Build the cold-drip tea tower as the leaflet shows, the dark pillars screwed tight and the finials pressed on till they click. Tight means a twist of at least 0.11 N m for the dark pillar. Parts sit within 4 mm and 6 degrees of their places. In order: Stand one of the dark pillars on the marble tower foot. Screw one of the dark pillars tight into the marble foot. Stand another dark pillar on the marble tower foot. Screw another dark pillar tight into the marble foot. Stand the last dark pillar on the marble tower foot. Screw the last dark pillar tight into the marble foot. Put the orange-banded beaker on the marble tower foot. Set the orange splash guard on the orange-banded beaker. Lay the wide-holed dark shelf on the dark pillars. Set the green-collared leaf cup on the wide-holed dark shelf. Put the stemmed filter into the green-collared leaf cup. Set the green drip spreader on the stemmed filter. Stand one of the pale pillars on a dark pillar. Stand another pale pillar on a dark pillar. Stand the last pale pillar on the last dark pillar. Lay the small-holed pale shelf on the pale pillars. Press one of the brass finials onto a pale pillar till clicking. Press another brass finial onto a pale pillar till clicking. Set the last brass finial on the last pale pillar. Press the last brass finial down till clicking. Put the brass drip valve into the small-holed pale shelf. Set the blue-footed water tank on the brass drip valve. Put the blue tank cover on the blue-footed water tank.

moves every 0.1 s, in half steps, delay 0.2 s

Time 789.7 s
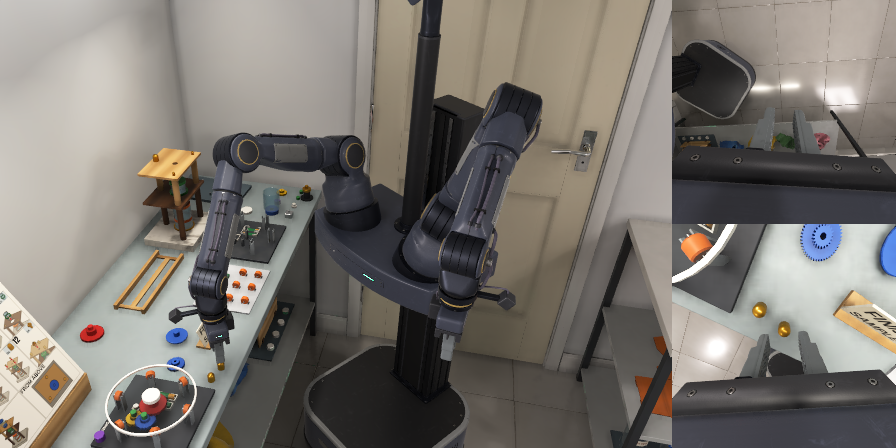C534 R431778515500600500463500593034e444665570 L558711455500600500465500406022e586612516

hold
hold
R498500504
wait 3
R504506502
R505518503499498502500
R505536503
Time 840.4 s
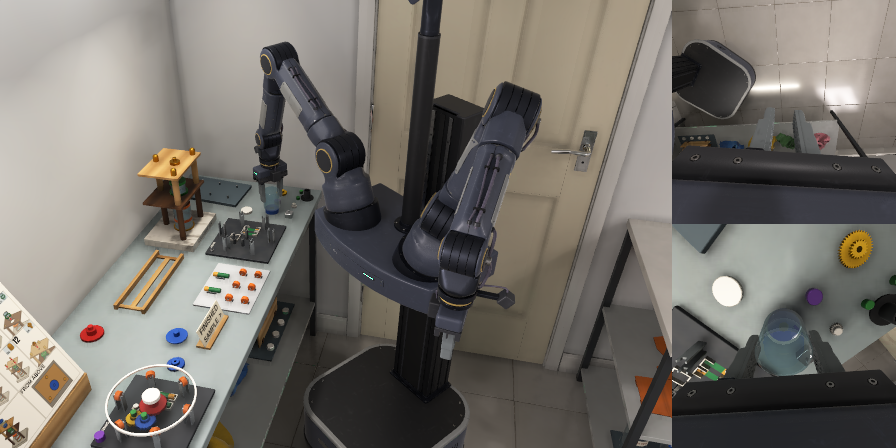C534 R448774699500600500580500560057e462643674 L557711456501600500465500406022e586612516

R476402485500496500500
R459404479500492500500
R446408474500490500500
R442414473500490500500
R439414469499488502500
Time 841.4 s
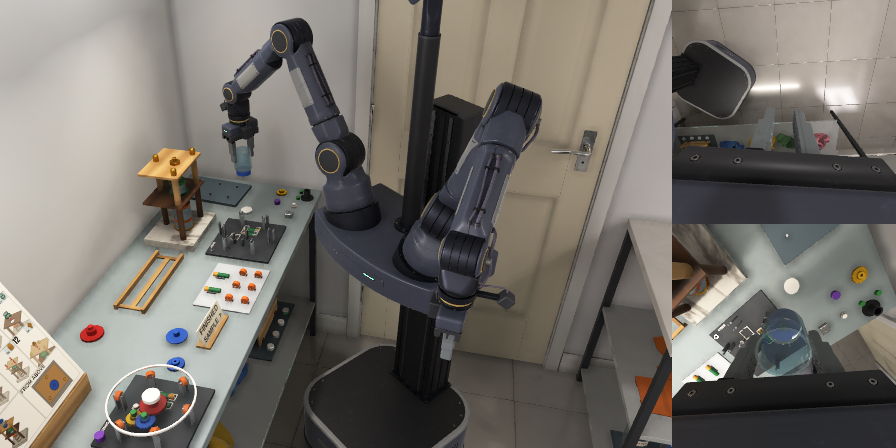C534 R426729688500600501570499571057e472620652 L557711455501600500465500406022e586612516

R441416470500490500500
R438414468500488500500
R435422469500488500500
R430430466498486499500e477512506
R421452462498484499500e461524509
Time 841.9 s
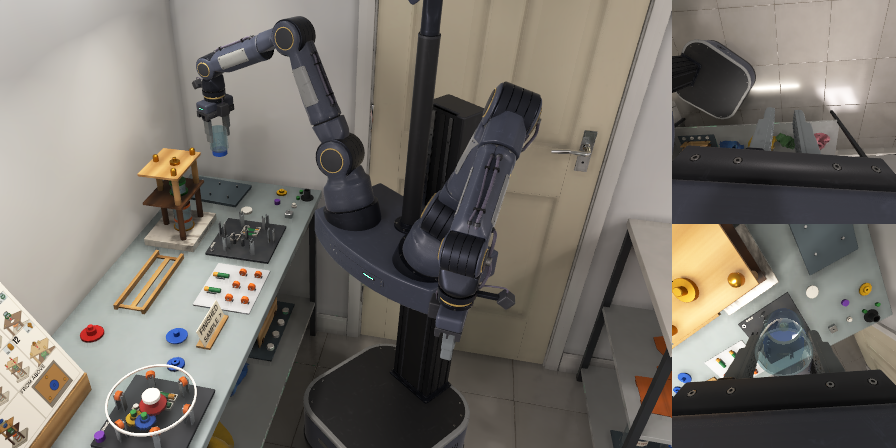C534 R409707680500600501562500578057e474618648 L557711455501600500465500406022e586612516

R412472457500484500500
R407492454499482502500
R412498457499484502500
R433502468500488500500
R457502478502492501500
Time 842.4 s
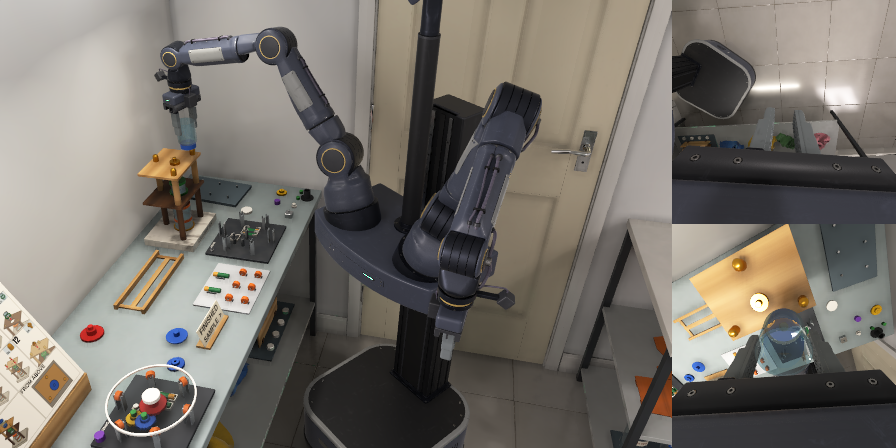C534 R389698670501600500552500586057e463624649 L557711455501600500465500406022e586612516

R481500488
R496496495499498502500
hold
hold
hold
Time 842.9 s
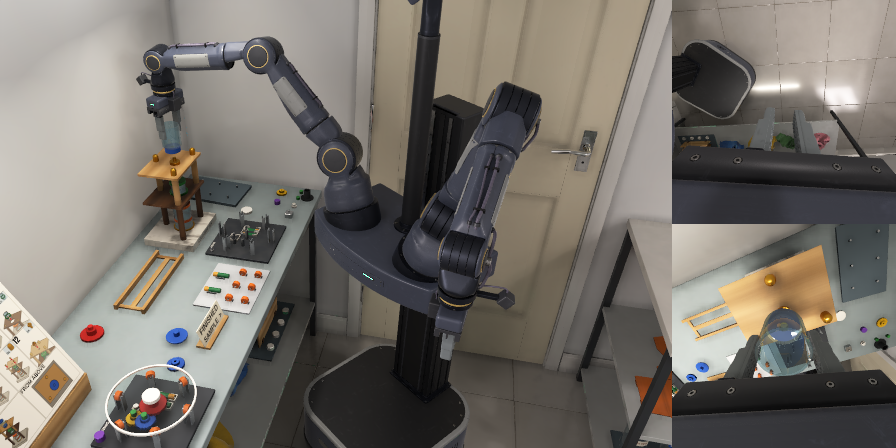C534 R378699665500600500546500589057e454631648 L557711455501600500465500406022e586612516

hold
R504498502
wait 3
R504506502
R504518502502500501500
R504526502
R503526499
R503522499
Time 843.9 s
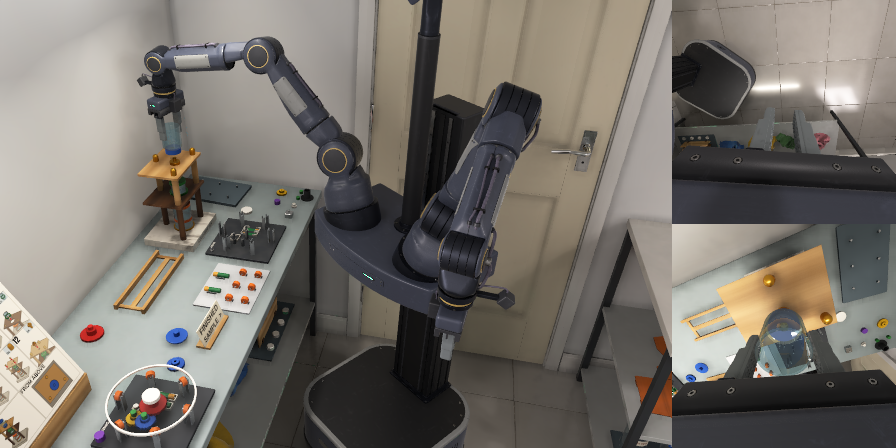C534 R378701665500600500546500589057e454631649 L557711455501600500465500406022e586612516

R502516501
R504514502
R504512500
R503508499
R502500501
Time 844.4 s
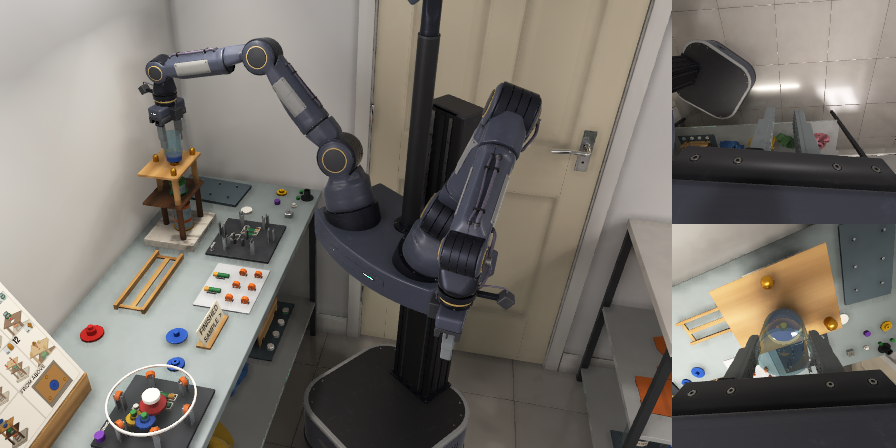C534 R378707665500600501546499589057e453632649 L557711455501600500465500406022e586612516

hold
hold
R502498501500500500511
hold
hold
hold
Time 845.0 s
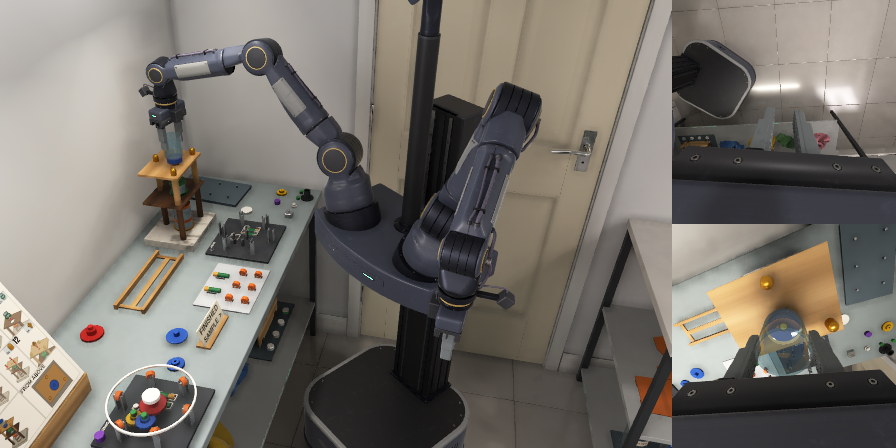C534 R378708665500600501546499589057e453632649 L557711455501600500465500406022e586612516

R504492500
R504482500
R503462499
R502442496
R506434485500500500466
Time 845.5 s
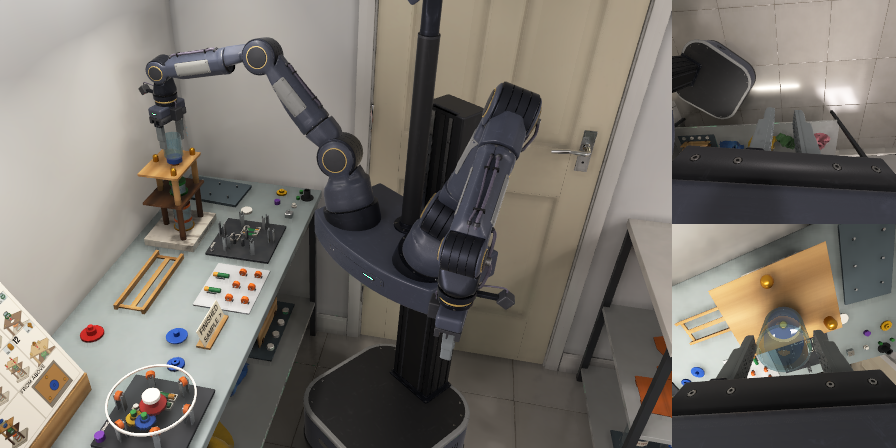C534 R378705665500600501546499589068e453631649 L557711455501600500465500406022e586612516

R508440466
R513460439
R519490411500498500500
R520518396
R520538396500498500500
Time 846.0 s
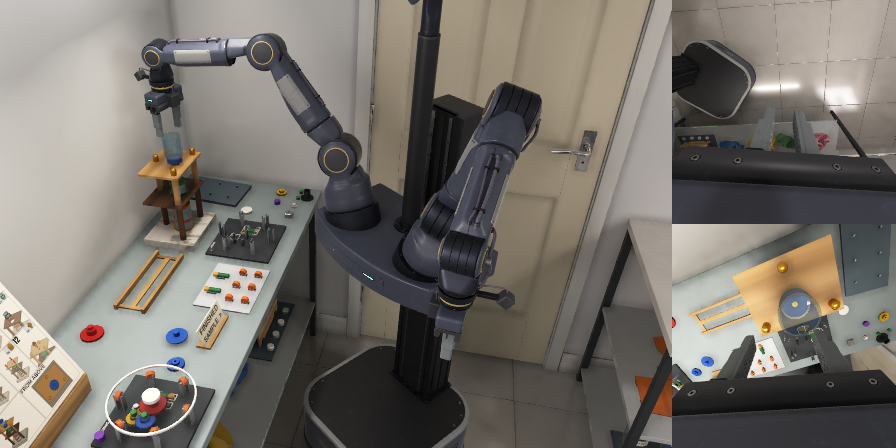C534 R380693656500600501546499589061e456627646 L557711455501600500465500406022e586612516

R518554404
R517564410497498501500
R516568412e488506489
R515568413500498500500
R515570413500498500500
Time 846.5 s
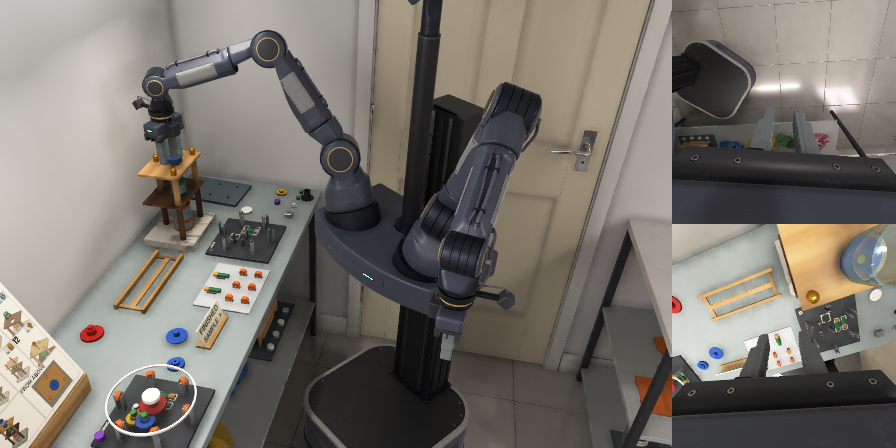C534 R384704632500600501544499590034e459624640 L557711455501600500465500406022e586612516

R517568414
R517568414500498500500
R515568413
R515570413
R516568416497498501500
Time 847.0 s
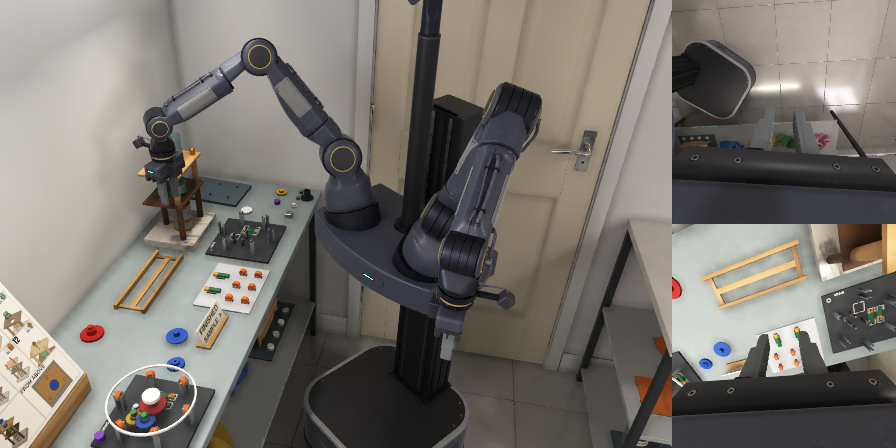C534 R388724607500600501542499591034e452627634 L557711455501600500465500406022e586612516

R516568416
R515568413
R516570412500498500500
R514568415e466546444
R515570413
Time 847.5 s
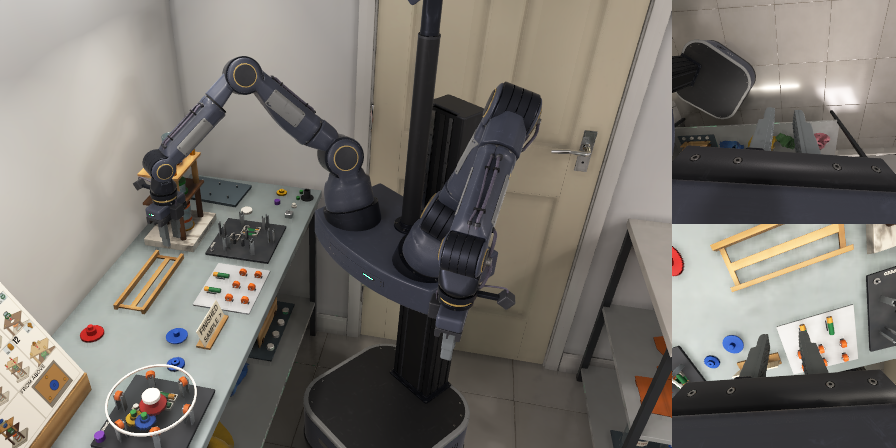C534 R391743584500600501542499591034e443635622 L557711455501600500465500406022e586612516

R517568414499498502500
R515568413
R514568415
R515570413500498500500
R516566416
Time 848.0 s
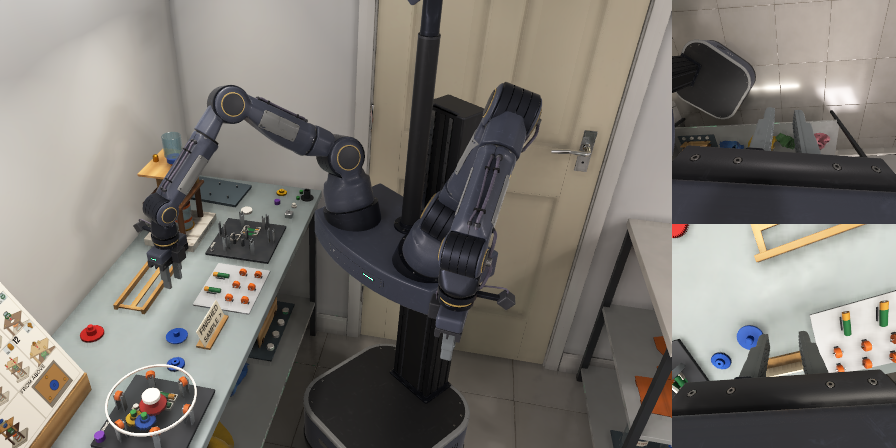C534 R395761561500600501540499592034e435648605 L557711455501600500465500406022e586612516

R513556430
R510542449497498501500
R506524471
R502510487
R501500498
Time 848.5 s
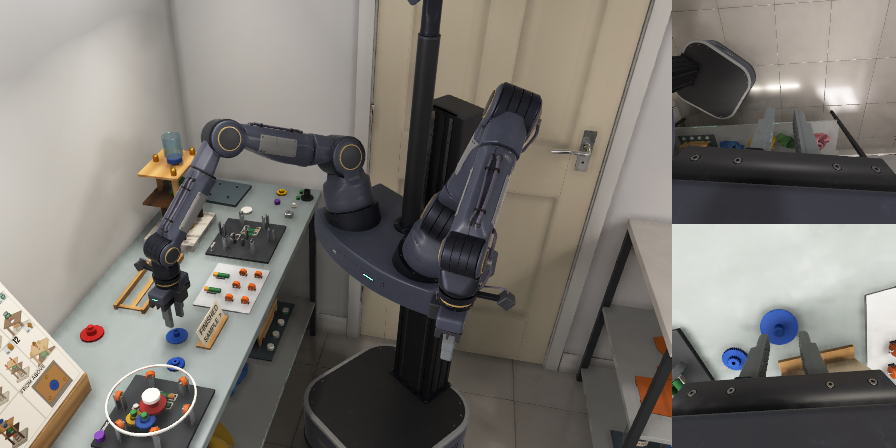C534 R398776543500600500539500592034e433663589 L558711455501600500465500406022e586612516

hold
hold
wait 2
R498498504
hold
hold
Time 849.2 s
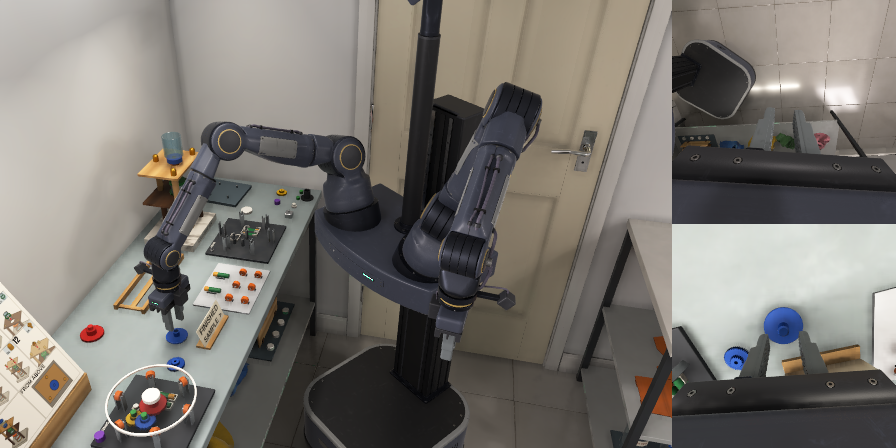C534 R398777542500600500539500592034e433665587 L558711455501600500465500406022e586612516

hold
R502508501
R503518499
R503532499
R502538501
R502536501
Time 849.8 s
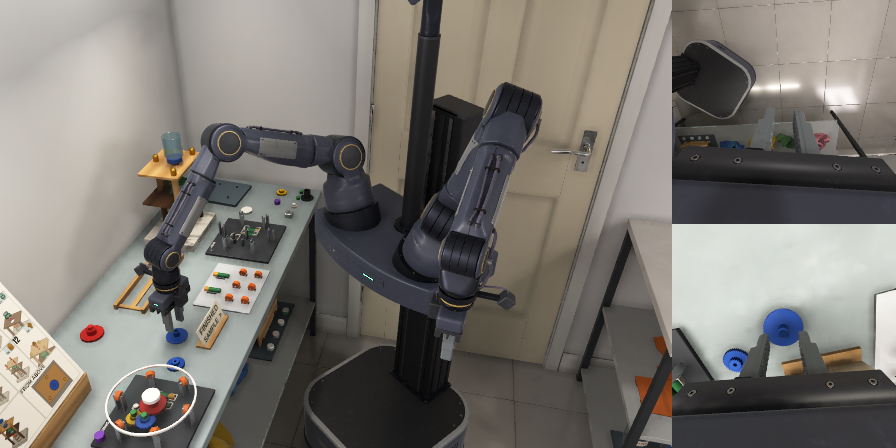C534 R398778542500600500539500592034e433666587 L558711455501600500465500406022e586612516

R502524501
R502512501
R501504503
hold
R501498503500500500466
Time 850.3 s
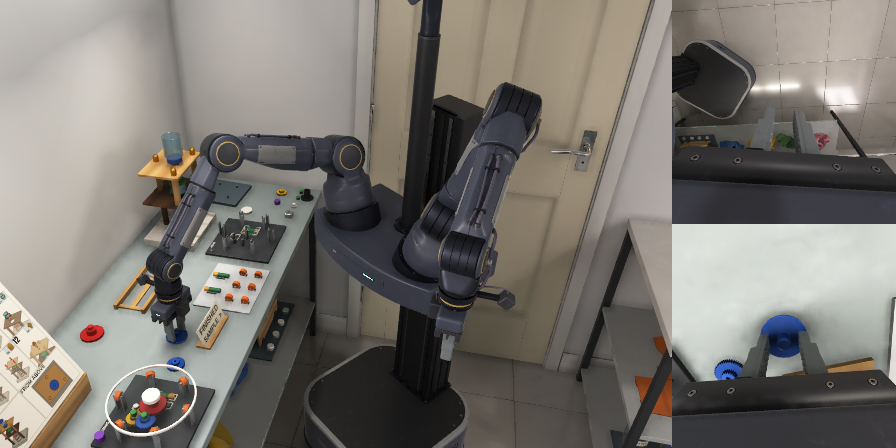C534 R398786541500600500539500592034e432672585 L558711455501600500465500406022e586612516

R502498501
hold
hold
hold
hold
hold
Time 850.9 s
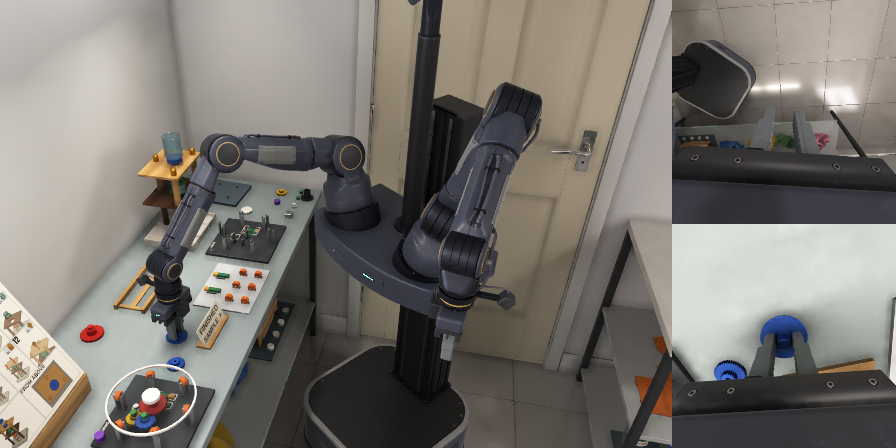C534 R398786541500600500539500592016e432672585 L558711455501600500465500406022e586612516

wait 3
R501480503e497490510
R501458507
R497428519
R494410533500502500500
R490408558
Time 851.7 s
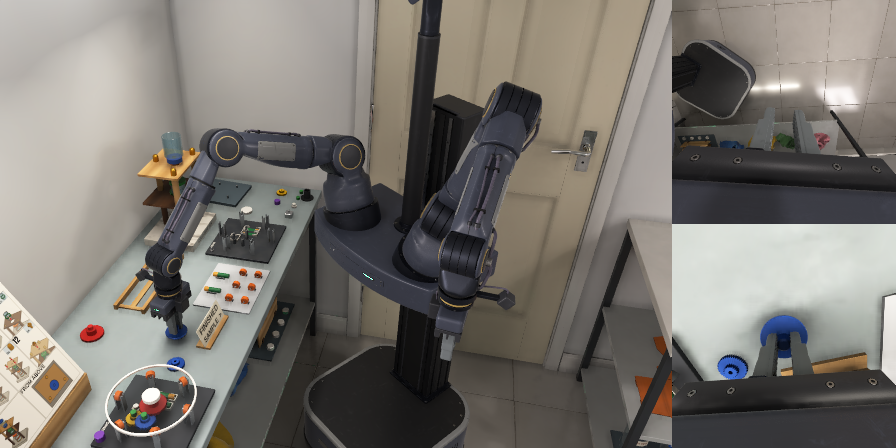C534 R398781542500600500539500592015e432669587 L557711455501600500465500406022e586612516

R489418578
R487426588
R487428588501502498500
R487426592
R487426590500502500500
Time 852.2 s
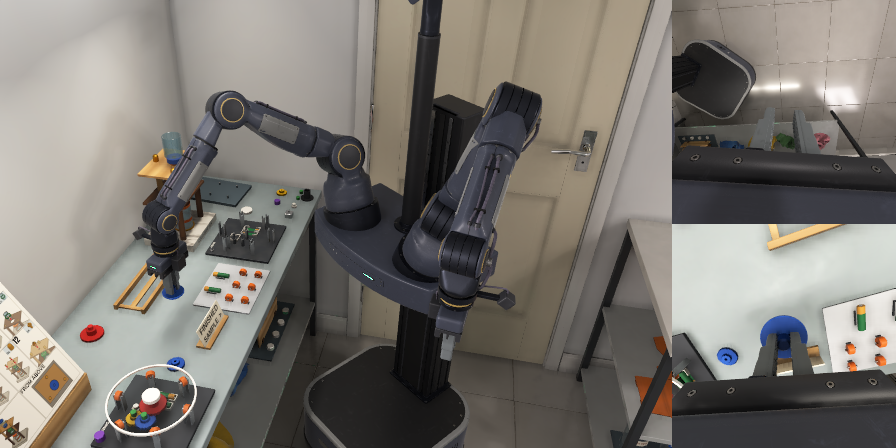C534 R395759560500600500540500592015e435650601 L558711455501600500465500406022e586612516

R487426590e526454572
R487426590
R488430588501502498500
R486428589
R486428589
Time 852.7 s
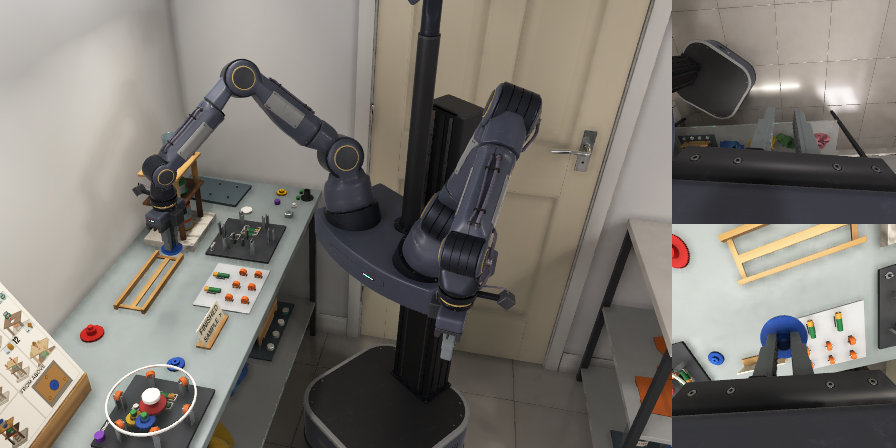C534 R392740583500600500541500591015e442637620 L557711455501600500465500406022e586612516

R487426592
R487428590500502500500
R487428588
R486426589502502501500
R487428590502502501500
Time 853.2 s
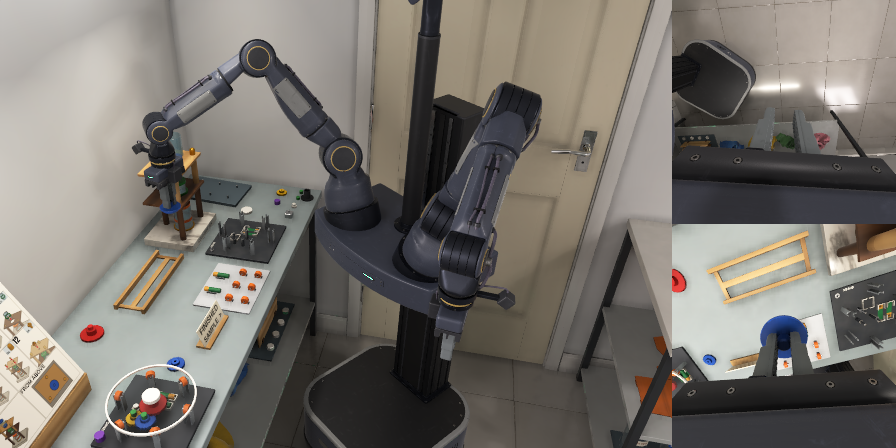C534 R388723604500600500542500591015e451628632 L557711455501600500465500406022e586612516

R487426590
R488428588500502500500
R487428590
R487430592500502500500
R486438594
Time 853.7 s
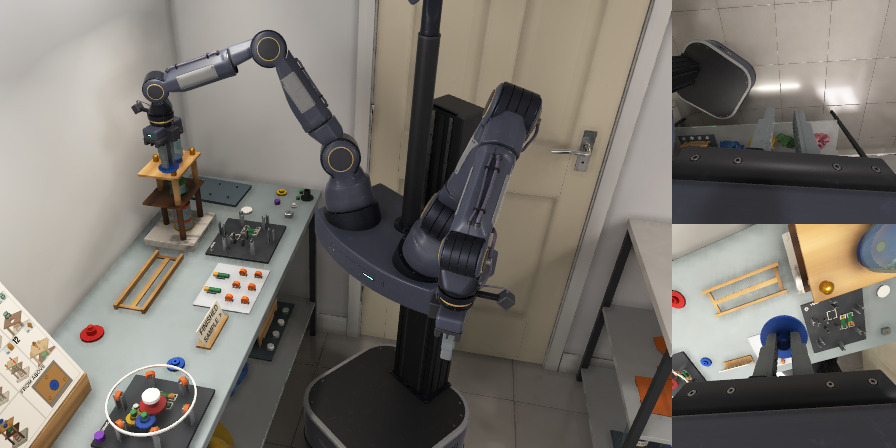C534 R384705627500600500544500590015e459624639 L557711455501600500465500406022e586612516

R486450601
R486472603500502500500
R485488604
R488498584
R493498557502502501500
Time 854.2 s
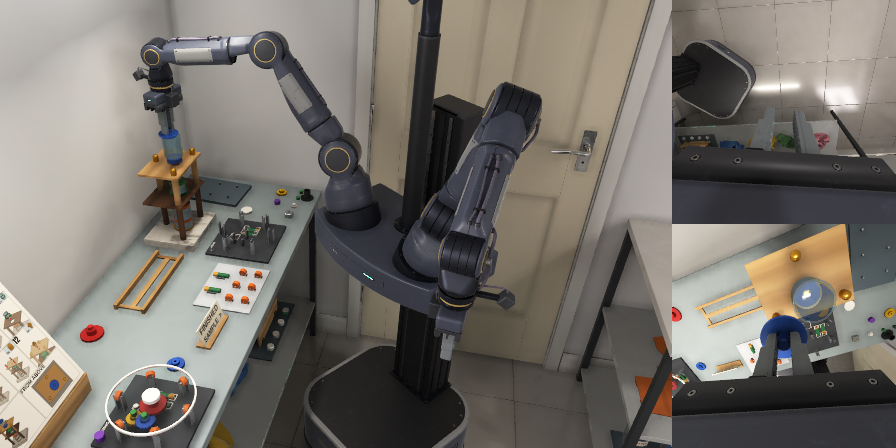C534 R380690655500600500545500589015e458626644 L557711455501600500465500406022e586612516

R499498529
hold
hold
hold
hold
hold
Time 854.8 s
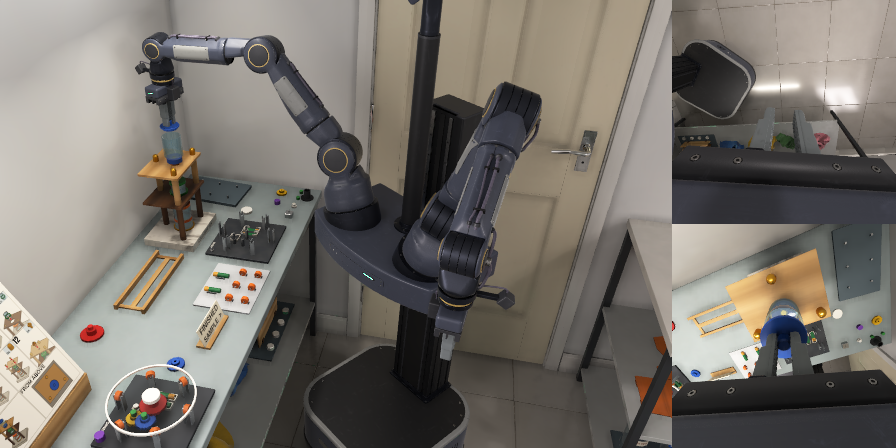C534 R378691665500600500546500589015e455630647 L557711455501600500465500406022e586612516

hold
R505498498
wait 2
R502498501
hold
R502502501
R501510503
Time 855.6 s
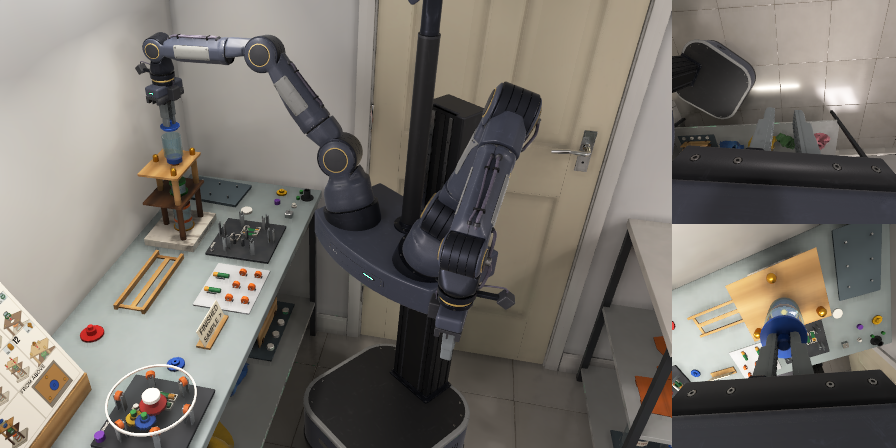C534 R378691665500600500546500589015e455629647 L557711455501600500465500406022e586612516

R501520503e495506509
R501528503
R502526501
R502520501
R502512501
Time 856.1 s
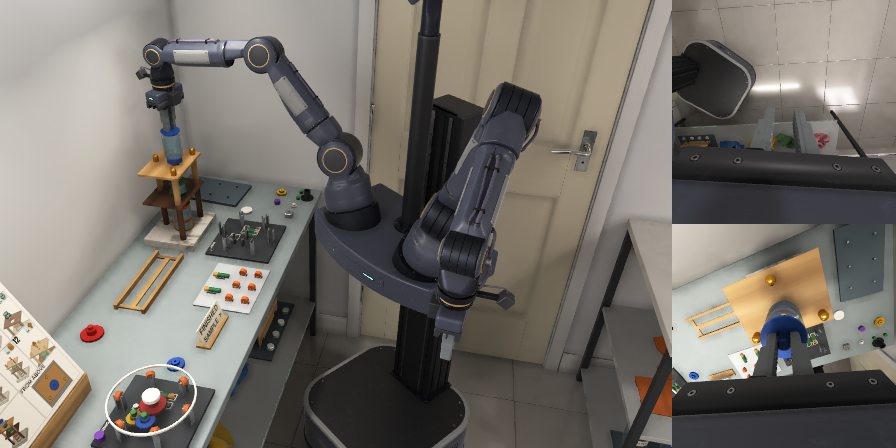C534 R378696665500600500546500589015e454630648 L557711455501600500465500406022e586612516

R504508502
R504504502
hold
hold
R503498499498500499511
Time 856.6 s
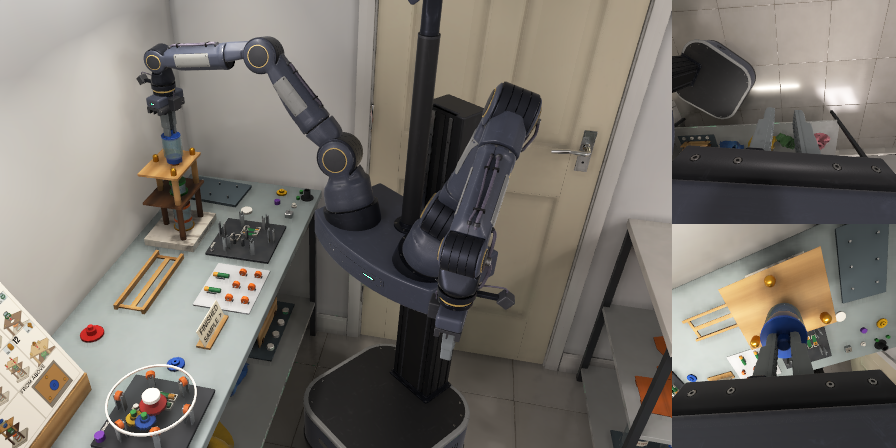C534 R378699665500600500546500589015e454631649 L557711455501600500465500406022e586612516

hold
hold
hold
hold
hold
hold
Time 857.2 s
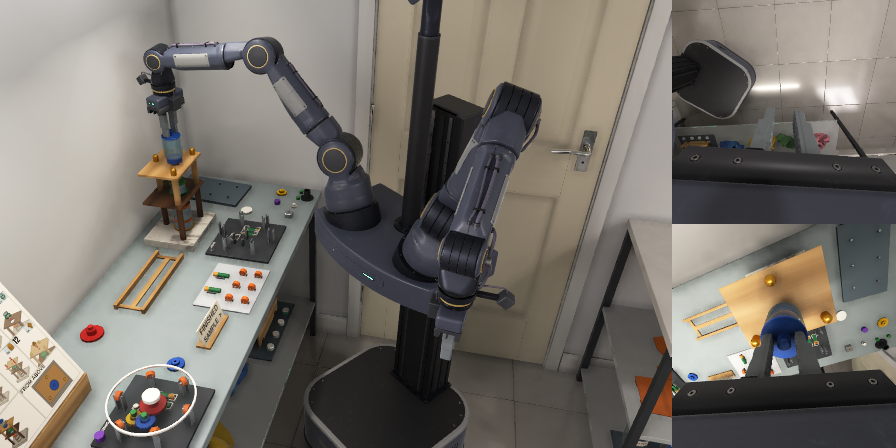C534 R378699665500600499546500589026e454631649 L557711455501600500465500406022e586612516

R504488502
R504474500
R512450495
R522438487500500500525
R547450470
R568474454
R585492445
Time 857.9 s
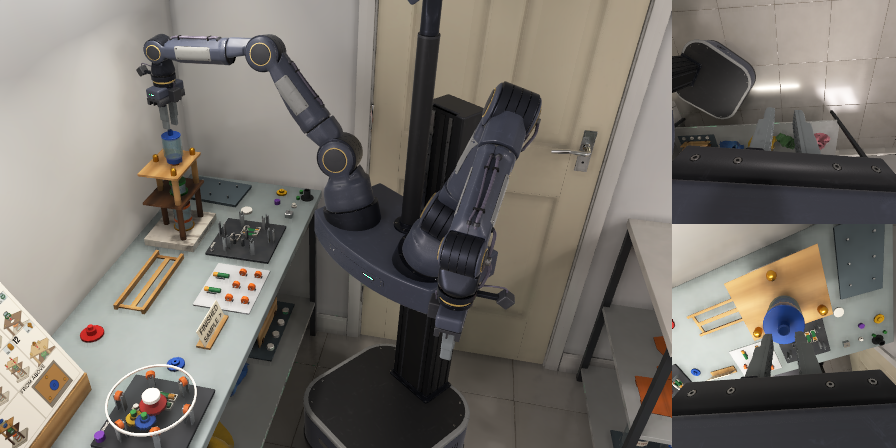C534 R380690664500600499546500589026e456628648 L557711455501600500465500406022e586612516

R593500437
R592504439
R588506442
R567504458
R546502472
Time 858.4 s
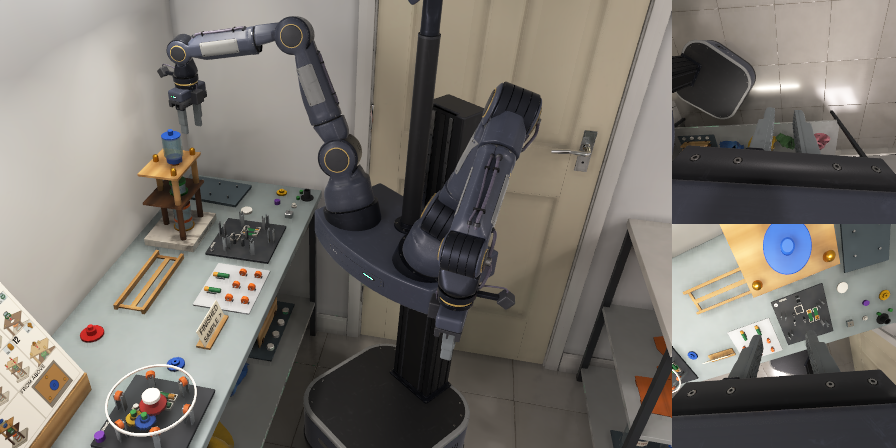C534 R401688650500600500546500589051e478615644 L557711455501600500465500406022e586612516

R525500486
R509500496
hold
hold
hold
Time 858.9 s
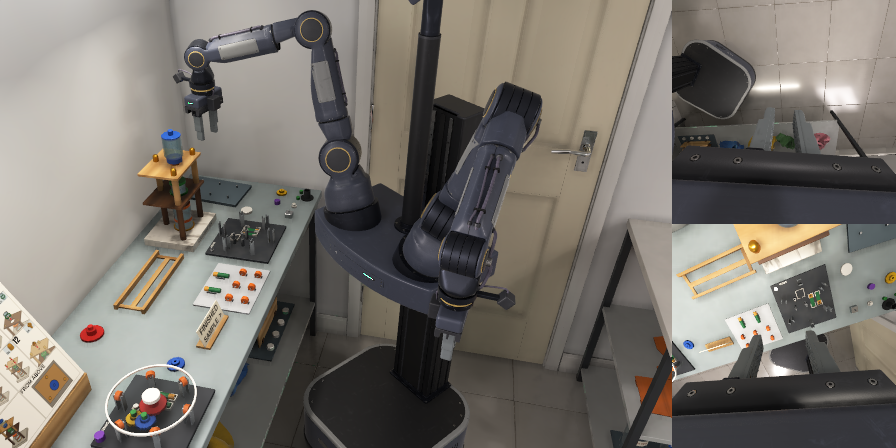C534 R411688643500600500546500589051e487612643 L557711455501600500465500406022e586612516

hold
hold
hold
hold
hold
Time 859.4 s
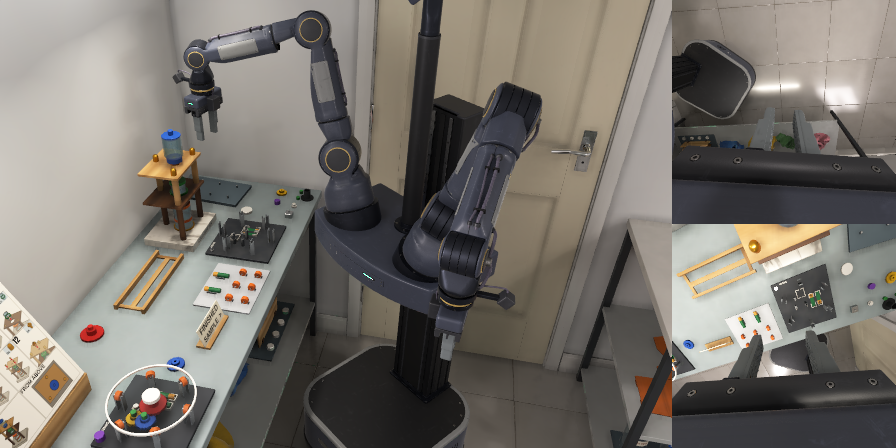C534 R411688643500600500546500589051e487612643 L557711455501600500465500406022e586612516

hold
hold
hold
hold
hold
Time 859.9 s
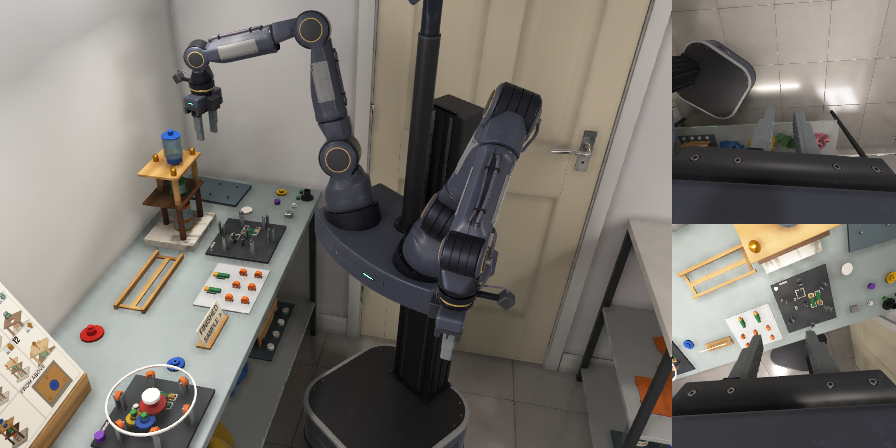C534 R411688643500600500546500589051e487612643 L557711455501600500465500406022e586612516

done
